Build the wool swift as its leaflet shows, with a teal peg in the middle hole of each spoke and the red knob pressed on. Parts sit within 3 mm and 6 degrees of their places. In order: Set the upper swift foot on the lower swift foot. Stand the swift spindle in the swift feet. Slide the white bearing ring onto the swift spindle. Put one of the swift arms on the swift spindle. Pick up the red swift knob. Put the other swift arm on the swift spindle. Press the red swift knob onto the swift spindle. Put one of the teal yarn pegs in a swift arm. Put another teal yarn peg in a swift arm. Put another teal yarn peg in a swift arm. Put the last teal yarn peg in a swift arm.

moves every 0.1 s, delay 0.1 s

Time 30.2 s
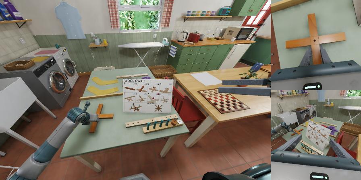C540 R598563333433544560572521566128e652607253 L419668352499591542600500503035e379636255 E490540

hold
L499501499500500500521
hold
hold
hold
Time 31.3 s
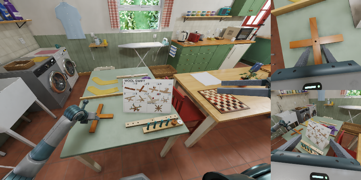C540 R597566334434547559573520566128e652607253 L418660351498590544600500503056e377634257 E490540

R479564507492498485468 L464442482505500500500
R478571508492498484500 L461443481505500500500
R477575509492498484484 L459444480505500500500
R478576509492498485500 L457446480505500500500
R478576509492499485482e501497496 L456447479506500500500
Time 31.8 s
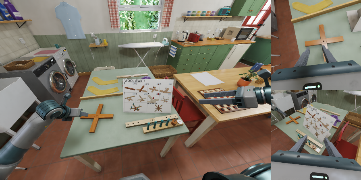C540 R590591338444564552574513566078e652609250 L404637345498587550600500503056e361621252 E490540

R478576509492499485500 L455449479506500500500
R478575508492499485493 L456453479506500500500
R479575508492498485500 L460463481506500500500
R481573508492498485500 L467474484506500500500
R485565507493499486500 L479484490
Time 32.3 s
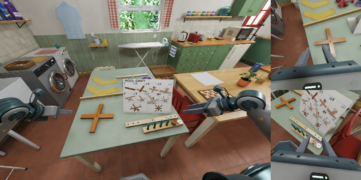C540 R581620342457580542575505566053e652607251 L387620337498582557600500503056e349607239 E490540

R489553504494499488500
R494534502 L496496498
R497518501
R499507499499500498500 L499499498
hold
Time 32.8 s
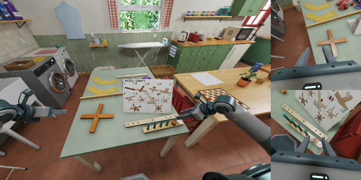C540 R578637343466587537574500567053e653605257 L384618335498581559600500503056e345603232 E490540

hold
hold
hold
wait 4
R495502501
R491505502
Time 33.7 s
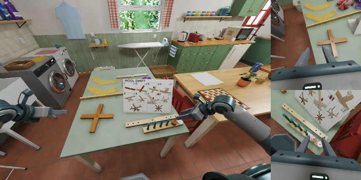C540 R578638343467587536574500567053e653605258 L383617335498581559600500503056e345603232 E490540

R488507503
R488510503
R491519502
R495529501
R498539499
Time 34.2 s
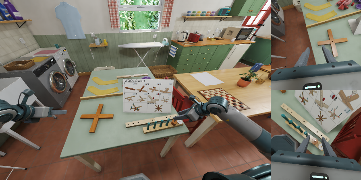C540 R574642345467587536574500567053e651608261 L383617335498581559600500503056e345603232 E490540

R500544499
R500542499
R501536499
R501524499
hold
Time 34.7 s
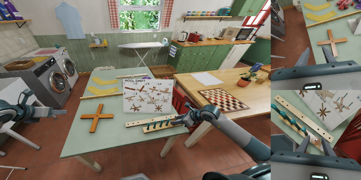C540 R573658345467587536574500567053e647615255 L383617335498581559600500503056e345603232 E490540

hold
R500500499501500500460
R500499499501500500460
R500499499500500500460
R500499499500500500490
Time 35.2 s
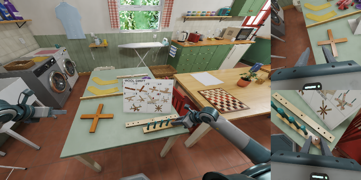C540 R573660345467587536574500567036e646617254 L383617335498581559600500503056e345603232 E490540

R500499499500500500490
R500499499500500500490
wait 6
R500498499
hold
hold
R500492499
R500484499
R500472499
R499461499
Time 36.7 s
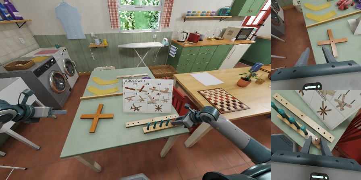C540 R573658344467587536574500567036e647616254 L383617335498581559600500503056e345603232 E490540

R497447499
R494435499500499500500
R488427500500498500500
R483426501
R477432501500498500500
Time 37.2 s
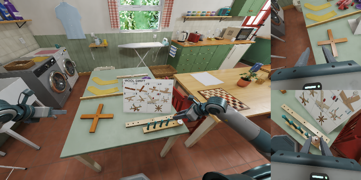C540 R572638345467587536574500567036e651607264 L383617335498581559600500503056e345603232 E490540

R473439501500498500500
R469447502500497501500e481492560
R465453502500497501500e472500563
R461458503500497501500
R454462504500497500500
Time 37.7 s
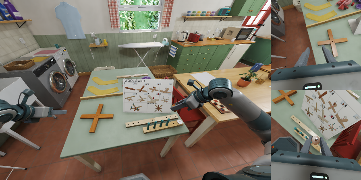C540 R561615346466587535572500569036e648599286 L383617335498581559600500503056e345603232 E490540

R445465506500496500500
R436469506500496500500e444488578
R429474507500496500500e447474574
R426481508501496500500e451464566
R423488508501496501500e452461558
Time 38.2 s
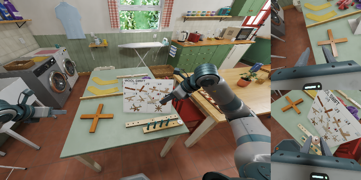C540 R540603348465587533569500573036e629597314 L383618335498581559600500503056e345603231 E490540

R422496507501495501500e450466551
R422502508500496501500e446471546
R422507508500496501500e441483540
R422511508500496501500e436495534
R423515508501496501500
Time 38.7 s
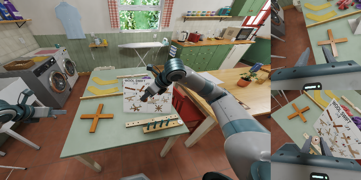C540 R510601351464588532565500576036e608584335 L384617335498581559600500503056e346602231 E490540

R423518508501496501500
R424522507501496501500
R425525507500496501500
R427528507500496502500
R428530508500496502500
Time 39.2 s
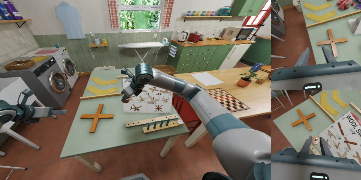C540 R481608355462588530561499579036e582587344 L384618335498581559600500503056e346602231 E490540

R429532508501496502500
R429535508501496501500
R430537507501496501500
R432540507500496501500
R434542507500496502500
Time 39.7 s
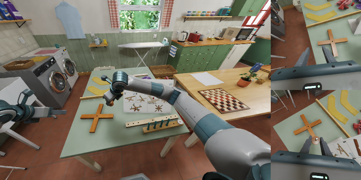C540 R453621358461588528557499582036e559593344 L384618335498581559600500503056e346602231 E490540

R436545507500497502500
R439548506501497502500
R442552506501496501500
R451553505501496501500
R463551504
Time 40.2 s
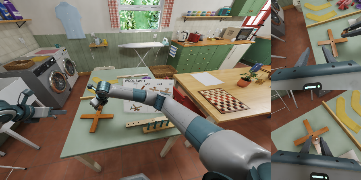C540 R429638360459588526553500585036e539599340 L384618335498581559600500503056e346602231 E490540

R477541502
R488527501
R496513500500499501500
R499505499500499501500
hold
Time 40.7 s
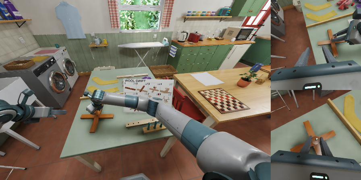C540 R418652362458587525550499586036e531604335 L384618335498581559600500503056e346602231 E490540

hold
hold
R502499500
hold
R503499500
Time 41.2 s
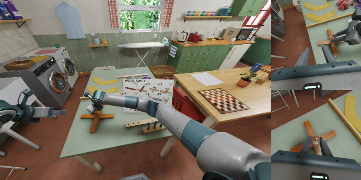C540 R418653362457587525550500587036e531604335 L384618335498581559600500503056e346602231 E490540

hold
hold
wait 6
R502499498
R502500497
R502501497
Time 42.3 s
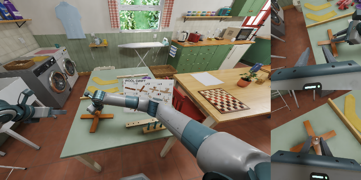C540 R419653362457587525550500587036e531605335 L384618335498581559600500503056e346602231 E490540

R501502498
R501503499
R501505499
R501507499
R501509499
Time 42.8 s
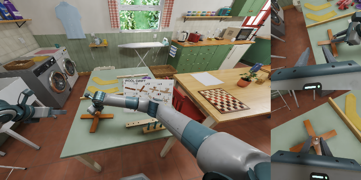C540 R419655361457587524550500587036e532605334 L384618335498581559600500503056e346602231 E490540

R501511499
R501513499
R501512499
R501509499
R501505499
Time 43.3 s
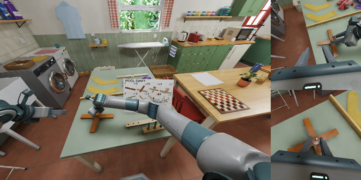C540 R419660361457587525550500587036e532608333 L384618335498581559600500503056e346602231 E490540

hold
hold
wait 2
R502499500500500500517
hold
hold
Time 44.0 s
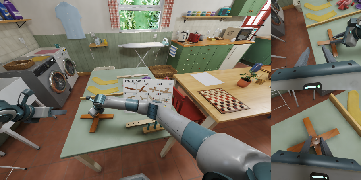C540 R419661361457587525550500587047e532608333 L384618335498581559600500503056e346602231 E490540

R501499499
R501496499
R501481499
R502464499500501500500
R507446500500502500500
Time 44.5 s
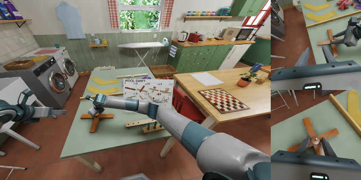C540 R419659361457587525550500587053e532608333 L384618335498581559600500503056e346602231 E490540

R514438501500504500500
R530439504500507500500
R545447506500509500500
R560459509500511500500
R569469509500512500500
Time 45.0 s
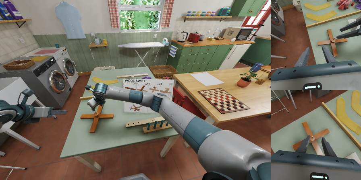C540 R428637363459587528556500583053e537599339 L384618335498581559600500503056e346602231 E490540

R574478508499512500500
R577485507499512499500
R578491505499511499500
R579494504500511499500
R580497503500511499500
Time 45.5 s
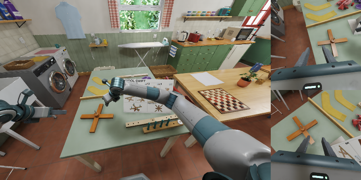C540 R455630366464587534568500573053e558598342 L384618335498581559600500503056e346602231 E490540

R580499502500511500500
R580502500500511500500
R580504498499511500500
R580504497500511499500
R579506495499511499500
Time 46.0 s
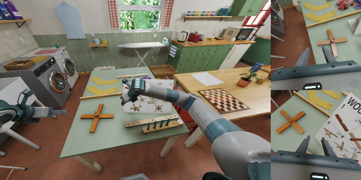C540 R485630367469587539578500563053e584599339 L384617335498581559600500503056e346602231 E490540

R579506494500510499500
R578508492500510499500
R578508491500510500500
R578510489500511500500
R578510488500511500500
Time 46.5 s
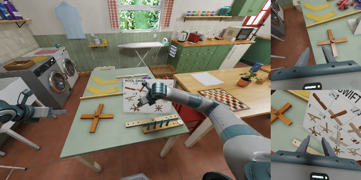C540 R515633365475587543586500551053e610600328 L384617335498581559600500503056e346602231 E490540

R577511487500511499500
R576511486500511499500
R576512484500511499500e561474447
R575512483500511500500
R575513481500510500500
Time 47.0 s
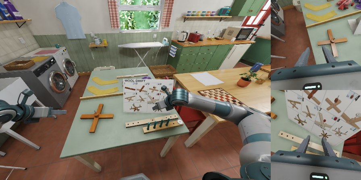C540 R544637360481587546593500538053e635595309 L383617335498581559600500503056e345602231 E490540

R574515480500511500500
R574516479500511500500
R572516478500511500500
R570517477500512500500
R560518479500512500500
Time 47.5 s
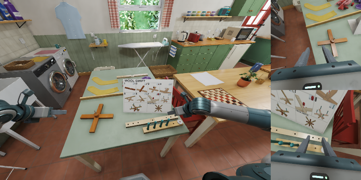C540 R572644353488587548597500524053e655579286 L383617335498581559600500503056e345603231 E490540

R548517482500511499500
R531512488
hold
R507502497499502500500
hold
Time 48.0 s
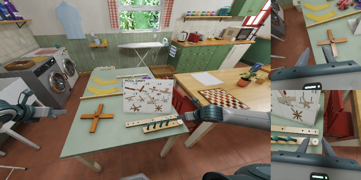C540 R588649348494587549599500513053e662565274 L383618335498581559600500503056e345603232 E490540

hold
R500499499500500500500
R500502499
R499514500
R499528500
R499536500
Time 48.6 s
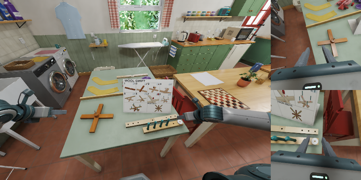C540 R588650348494587549599500513053e662565274 L383617335498581559600500503056e345603232 E490540

R500536499
R499525499
hold
hold
R500501499500500500460
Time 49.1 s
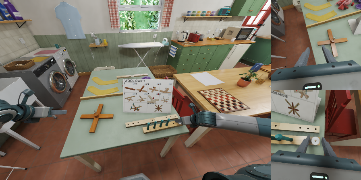C540 R588662348494587549599500513053e660572275 L383617335498581559600500503056e345603231 E490540

R500500499500500500460
R500500499500500500460
R500499499501500500490
R500499499501500500490
R500499499500500500490
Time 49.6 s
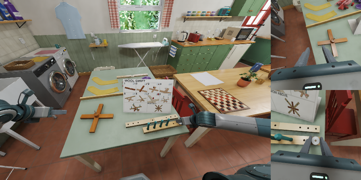C540 R588662348494587549599500513037e660573275 L383618335498581559600500503056e345603232 E490540

hold
hold
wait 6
R499499499
hold
hold
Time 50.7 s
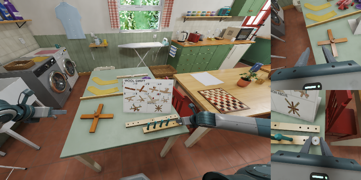C540 R587662348494587549599500513037e660573275 L383617335498581559600500503056e345603232 E490540

R499499499
hold
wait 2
R499491499
R497482499500499500500
R486469503500496500500
